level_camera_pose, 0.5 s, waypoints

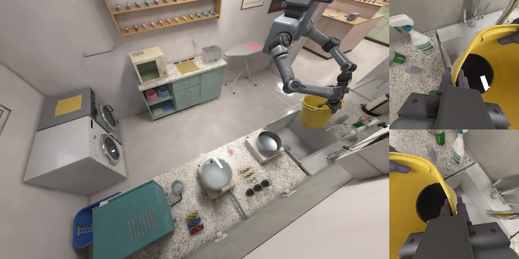R 1183 881 764, 59 81 -8, 5 -13 -99, 16. L 1296 879 879, 10 81 -58, -99 14 2, 17. Base. Camera 2045, -2 83 56, 100 3 0
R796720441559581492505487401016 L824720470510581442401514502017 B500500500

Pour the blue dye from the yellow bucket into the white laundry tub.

R800716436571569484503474403000 L828716464520569430403526498000
